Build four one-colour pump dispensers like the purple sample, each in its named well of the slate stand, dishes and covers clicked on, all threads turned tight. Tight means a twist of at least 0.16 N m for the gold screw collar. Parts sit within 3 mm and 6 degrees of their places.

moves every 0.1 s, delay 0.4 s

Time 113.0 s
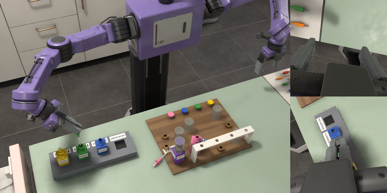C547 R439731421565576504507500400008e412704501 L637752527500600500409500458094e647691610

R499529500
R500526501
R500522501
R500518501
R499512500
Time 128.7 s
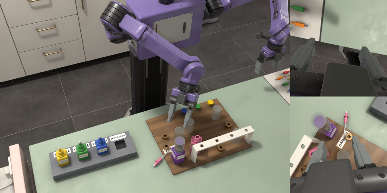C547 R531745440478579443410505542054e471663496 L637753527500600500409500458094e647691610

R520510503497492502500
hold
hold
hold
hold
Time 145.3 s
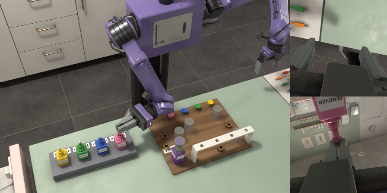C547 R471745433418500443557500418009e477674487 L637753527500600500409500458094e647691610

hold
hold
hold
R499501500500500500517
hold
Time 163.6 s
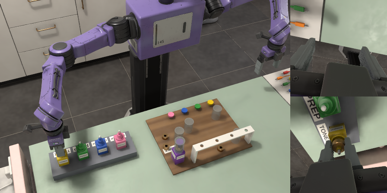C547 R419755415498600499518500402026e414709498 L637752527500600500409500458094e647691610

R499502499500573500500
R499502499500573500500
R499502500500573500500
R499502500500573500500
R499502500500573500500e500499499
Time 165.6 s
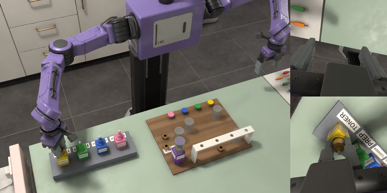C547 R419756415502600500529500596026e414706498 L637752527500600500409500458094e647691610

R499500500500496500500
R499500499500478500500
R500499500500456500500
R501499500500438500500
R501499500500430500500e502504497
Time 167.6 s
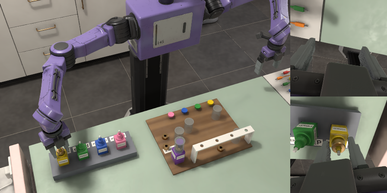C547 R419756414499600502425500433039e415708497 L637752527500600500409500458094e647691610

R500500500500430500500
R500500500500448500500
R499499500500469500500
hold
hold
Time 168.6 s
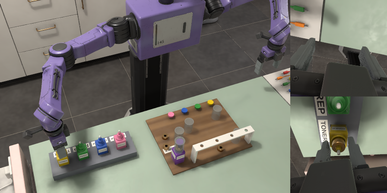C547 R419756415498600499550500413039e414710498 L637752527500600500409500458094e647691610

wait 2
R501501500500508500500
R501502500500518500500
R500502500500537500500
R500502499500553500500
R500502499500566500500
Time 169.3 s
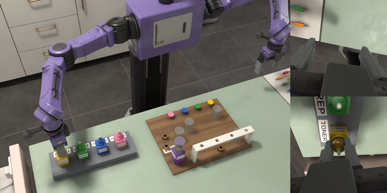C547 R419756415498600499550500413026e413710498 L637752527500600500409500458094e647691610

R500502499500572500500
R500502499500574500500
R500502499500574500500
R500502499500574500500
R499502499500575500500e502500497
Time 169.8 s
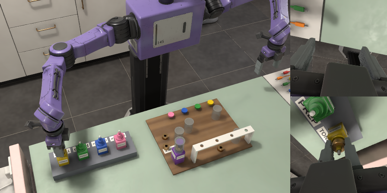C547 R419756415498600500504500400026e414709498 L637752527500600500409500458094e647691610

R499502499500575500500
R499502499500575500500
R499502499500574500500
R499502499499574500500
R499502500499574500500
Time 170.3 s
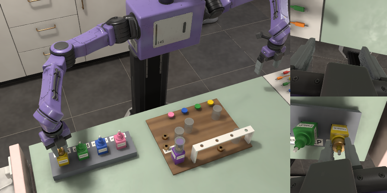C547 R419756415499600502419500441026e415708497 L637752527500600500409500458094e647691610

R499502500499575500500
R499502500500575500500
R499502500500573500500e498500501
R499502500500567500500
R499502500500560500500
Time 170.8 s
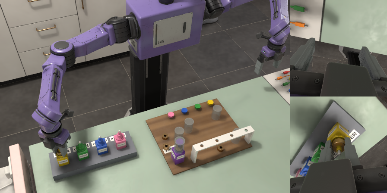C547 R419756415501600502410500544026e415707497 L637753527500600500409500458094e647691610

R499502500500551500500
R500502500500544500500
R500502500500540500500
R500502500500537500500
R499502500500527500500
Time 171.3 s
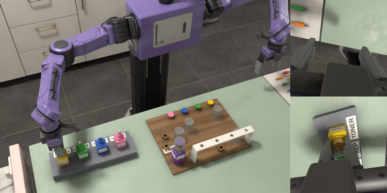C547 R419756415502600501480500598026e414706498 L637753527500600500409500458094e647691610

R499502500500516500500
hold
hold
hold
hold
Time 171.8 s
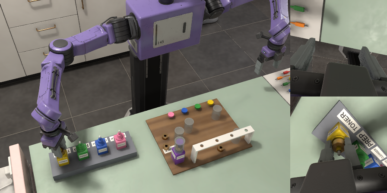C547 R419756415502600500526500597026e414706499 L637752527500600500409500458094e647691610

R499502500500501500514
hold
hold
hold
R501499500
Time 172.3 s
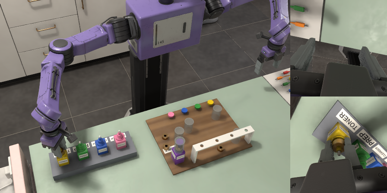C547 R419756415502600499531500595025e414706499 L637752527500600500409500458094e647691610

hold
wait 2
R500488500
R501475501500499500500
R511463504500494500500e501495499
R523460508500486500500
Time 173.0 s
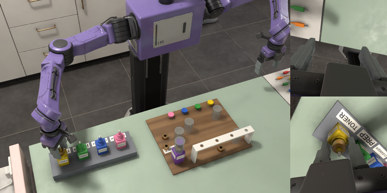C547 R419757415502600499532500595039e414706499 L637752527500600500409500458094e647691610

R540469513500473501500
R552481517499460501500
R561491520499452501500
R567496523500449501500
R570498524500448500500
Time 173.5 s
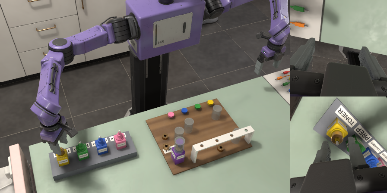C547 R421748416502600499527500596039e414704499 L637752527500600500409500458094e647691610

R571500524500449500500
R572501524500450500500
R571501524500450500500e512497488
R571501524500450500500e516495485
R571501524501450500500e520495482
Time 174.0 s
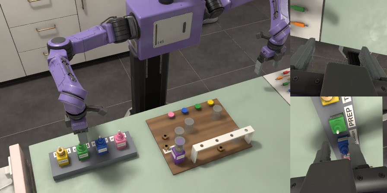C547 R444743423501600499469501595039e413704500 L637752527500600500409500458094e647691610

R571503524501450500500e523495480
R571506524500450500500
R570513523500449500500
R568519522500448500500
R564528522500447500500
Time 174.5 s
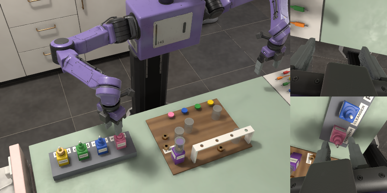C547 R468743431501600499421501561039e417702496 L637753527500600500409500458094e647691610

R561535520500448500500e533512478
R555541519500450500500e531518480
R550544517500454500500e530521482
R540539514500462500500e525519486
R530531510500471499500
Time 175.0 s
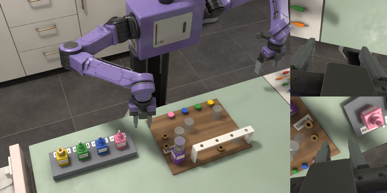C547 R498748441500600500401500490039e428701487 L637752527500600500409500458094e647691610

R518519506500482499500
R509510503
hold
R501501500500499500500
hold
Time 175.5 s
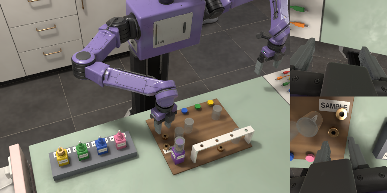C547 R515762447499600500421499439039e440707481 L637753527500600500409500458094e647691610

R500500500
R500501500
R499509500
R499517500
R499524500
R500526499
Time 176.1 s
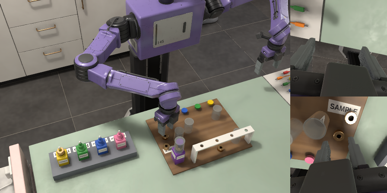C547 R519766448500600500429500430039e441708480 L637753527500600500409500458094e647691610

R500525500
R500522500e500512499
R500516500
hold
hold
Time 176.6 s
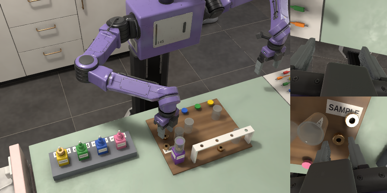C547 R518771448500600500429500430039e441710480 L637752527500600500409500458094e647691610

hold
hold
R500500500500500500461
hold
hold
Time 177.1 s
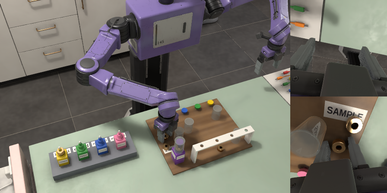C547 R518778448500600500429500430039e442714480 L637752527500600500409500458094e647691610

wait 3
R500490501
R499480500
R496472499500499499500
R492468498500496500500
R482464495500491500500
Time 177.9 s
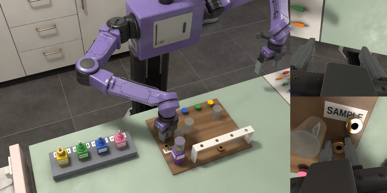C547 R518778448500600500429500430026e442714480 L637752527500600500409500458094e647691610

R473460492500484500500e481489509
R464456488500480500500e476490512
R458455486500476500500e475493513
R453456485500475501500e475494514
R450459484500474501500
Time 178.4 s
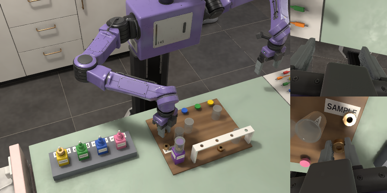C547 R516768447500600500431500428026e439709481 L637753527500600500409500458094e647691610

R447465483500475501500
R445471482500475501500
R443478482500475501500
R441484481500474501500
R439490480500474501500
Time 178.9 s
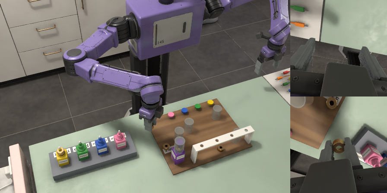C547 R501751442501600499456500410026e430706486 L637752527500600500409500458094e647691610

R437495480500474501500
R435498480500475501500e483508514
R435500480500475501500e485509513
R438500480500475501500
R441502481500474501500
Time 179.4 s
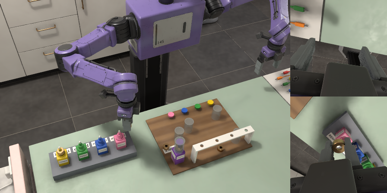C547 R479742435500600500488500401026e421706492 L637753527500600500409500458094e647691610

R446503483500476501500
R450505484500478501500
R456508486500482501500
R464511489500486500500
R476509493
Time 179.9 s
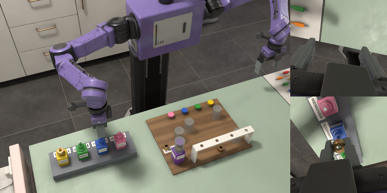C547 R455742427500600500522500403026e415709497 L637752527500600500409500458094e647691610

hold
R495502498499498500500
hold
R500500500
hold
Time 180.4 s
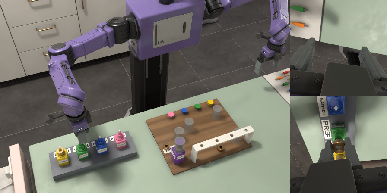C547 R438745421500600500545501411026e413710499 L637752527500600500409500458094e647691610

hold
R500504500
R500509501
R500516501
R500520501
R500520500
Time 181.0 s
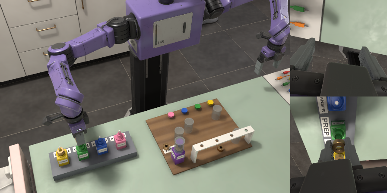C547 R437746421500600500546500411026e413710499 L637752527500600500409500458094e647691610

R500517500
R500513500
R500511500500504500500
R500508500500523500500
R500505500500545500500
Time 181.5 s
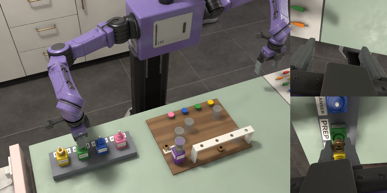C547 R437751421500600500546500411026e412711500 L637752527500600500409500458094e647691610

R500503500500563500500
R500503500500572500500e500500499
R500503499500575500500
R500503500501576500500
R499503500501577500500
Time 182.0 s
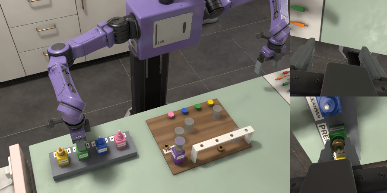C547 R437755421500600500522500402026e412712500 L637752527500600500409500458094e647691610

R499503500501577500500
R499503500500577500500e500500499
R499503500500577500500
R499503500500577500500
R499503500500577500500
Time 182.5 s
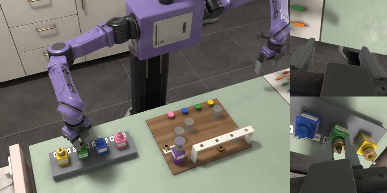C547 R437755421500600500430500428026e412711500 L637753527500600500409500458094e647691610

R500503500501577500500
R500503500500576500500
R500503500500576499500e499501501 Le501500500
R500503500500577499500
R500503500500577499500
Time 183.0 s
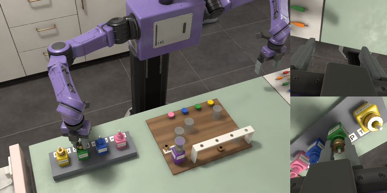C547 R437755421500600500402500522026e412710500 L637752527500600500409500458094e647691610

R500503500500573500500
R500502500500554500500
R500502500500532500500
hold
hold
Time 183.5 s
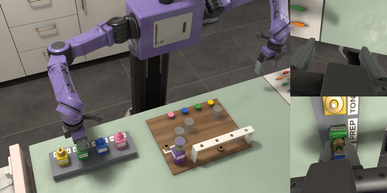C547 R437755421501600500467500594026e412710500 L637752527500600500409500458094e647691610

hold
hold
R500501500500500500513
R500501500500497500500
R500500500500478500500
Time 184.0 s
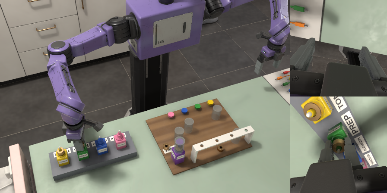C547 R437755421501600500504500600026e411710501 L637752527500600500409500458094e647691610

R500499500500457500500
R500499500500439500500
R500499500500430500500
R500500500501427500500e501504497
R500500499501426500500
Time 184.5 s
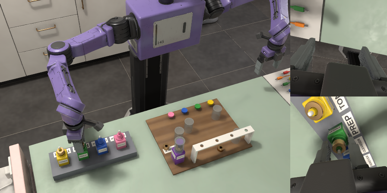C547 R437756421500600500500500600039e411710501 L637753527500600500409500458094e647691610

R500500500501425500500
R500500500500425500500
R500500500500425500500
R500500500500426500500
R501500500500426500500
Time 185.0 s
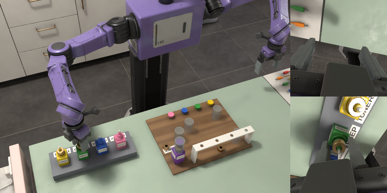C547 R437755421500600501417500555039e412710500 L637752527500600500409500458094e647691610

R501500500500426500500
R501500500500425500500e500504500 Le500500499
R500500500500425500500
R500500500500425500500
R500500500500426500500
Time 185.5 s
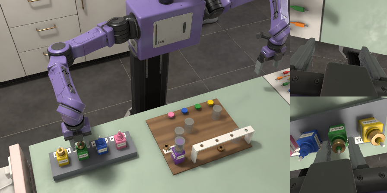C547 R437755421500600501408500460039e412711500 L637752527500600500409500458094e647691610

R500500501500426500500
R500500501500426500500
R500500501500426500500
R500500500500426500500
R500500500500425500500e499504500
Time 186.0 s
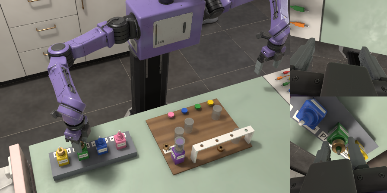C547 R437755421499600500484500401039e412712500 L637752527500600500409500458094e647691610

R500500500500425500500 Le499497500
R500500500500425500500
R500499500500429500500
R499500500500448500500
hold
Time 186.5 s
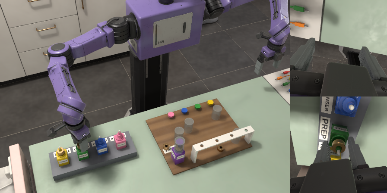C547 R437756421500600500574500433039e412712500 L637753527500600500409500458094e647691610

R500500501500487500500
hold
hold
R500500500500500500461
hold
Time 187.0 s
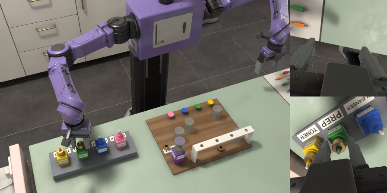C547 R437756421500600500600500501039e412712500 L637753527500600500409500458094e647690610

hold
hold
hold
hold
R500501500499508500500
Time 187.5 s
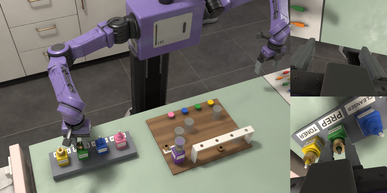C547 R437755421500600500600500503026e411712501 L637752527500600500409500458094e647690610

R500501500499518500500
R500502500499536500500e500503500 Le500500499
R500502499500552500500
R500502499500564500500
R500502499500570500500
R500502499500572500500
R500502499500573500500
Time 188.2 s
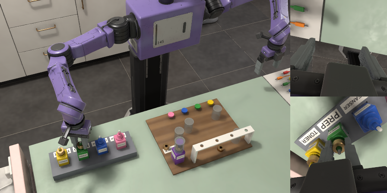C547 R437756421500600499598500481026e411712501 L637752527500600500409500458094e647690610

R500502499500573500500
R500502499500573500500
R500502500500573500500
R500502500500573500500e500500499
R500502500500573500500
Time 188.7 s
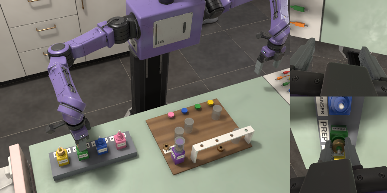C547 R437756421500600499552500415026e412712500 L637752527500600500409500458094e647691610

R500502499501572500500
R500502499501572500500
R500502500500572500500
R500502500500573500500
R500502500500573500500e499501500
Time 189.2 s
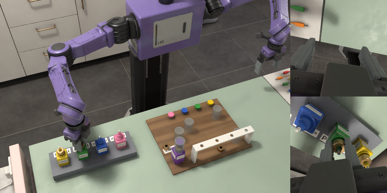C547 R437756421499600500459500409026e412711500 L637753527500600500409500458094e647691610

R500502500500573500500
R500502500500573500500
R500502500500573500500
R500502500500573499500
R500502500500572499500
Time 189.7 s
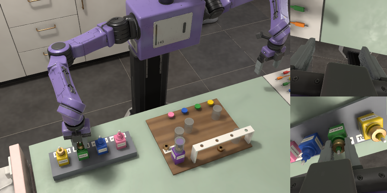C547 R437756421500600501400500492026e412710500 L637752527500600500409500458094e647691610

R500502500500572499500
R500502500500572500500
R500502500500569500500e498501501
R500502500500552500500
hold
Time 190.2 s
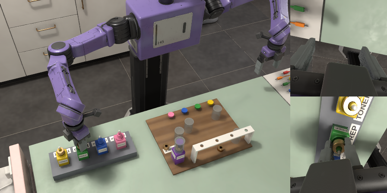C547 R437756421500600501437500578026e412710500 L637752527500600500409500458094e647691610

hold
hold
hold
hold
R500501500500500500513
